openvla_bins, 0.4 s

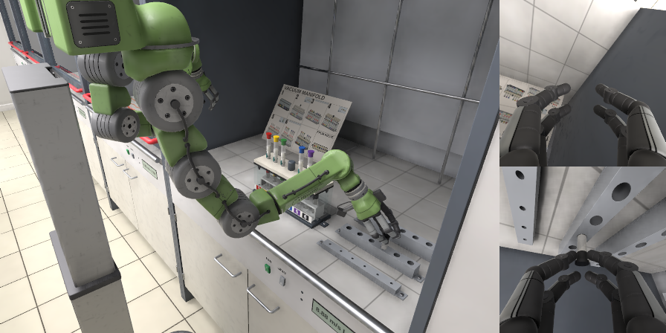R 394 189 952, 63 76 13, 35 -44 83, 13, tips 18 -15 147, 18 14 147, -18 10 146, -18 -11 146. L -183 -264 1442, 18 63 76, -91 -18 37, 36, tips 19 26 147, 18 -26 147, -18 -26 147, -18 26 147. Base. Camera 695, -1 -89 -46

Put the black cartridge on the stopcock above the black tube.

128 108 117 128 128 128 0 128 129 128 128 127 128 128 127 128 128 130 128 128 128 128 128 128 128 74 128 128 128 128 128 128 128 128 128 128 128 128 128 128 128
